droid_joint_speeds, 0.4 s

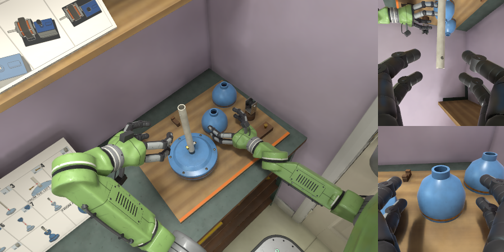R joints -9 -41 44 89 -38 -19 138, 566 -167 944, 98 -3 -17, -3 -100 0, 107, tips 19 -62 147, 18 62 147, -18 62 147, -18 -62 147. L joints 17 7 66 72 140 -163 -58, 523 117 1206, 24 -78 -58, 95 30 0, 56, tips 18 36 146, 18 -36 146, -18 -36 146, -18 36 146. Torso joints 720. Base. Camera 130 231 1786, 50 -28 -82, -63 -77 -12

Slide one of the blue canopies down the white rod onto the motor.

[0.02, 0.20, -0.02, -0.18, 0.03, 0.00, -0.01, 0.15, 0.000, 0.000, 0.000, 0.000, 0.000, 0.000, 0.000, 0.000, 0.000, 0.000, 0.000, 0.000, 0.00, 0.00, 0.00, 0.00, 0.00, 0.00, 0.00, 0.55, 0.000, 0.000, 0.000, 0.000, 0.000, 0.000, 0.000, 0.000, 0.000, 0.000, 0.000, 0.000, 0.000, 0.000, 0.000, 0.000]
